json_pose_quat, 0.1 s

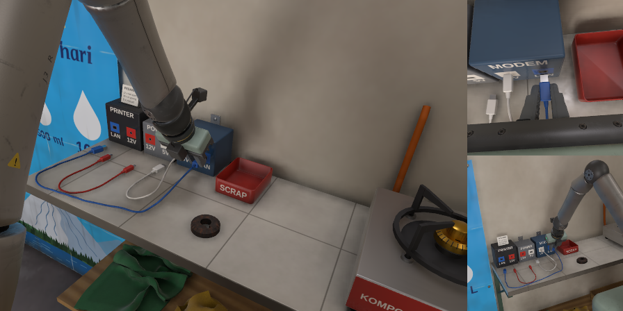R 624 144 60, 57 0 -82, 0 -100 0, 15. Camera 22 -224 464, 80 36 -48, 45 -89 8
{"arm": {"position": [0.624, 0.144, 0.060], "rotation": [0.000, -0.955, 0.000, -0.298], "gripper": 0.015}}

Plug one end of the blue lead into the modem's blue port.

{"arm": {"position": [0.630, 0.144, 0.059], "rotation": [0.001, -0.955, 0.000, -0.298], "gripper": 0.000}}
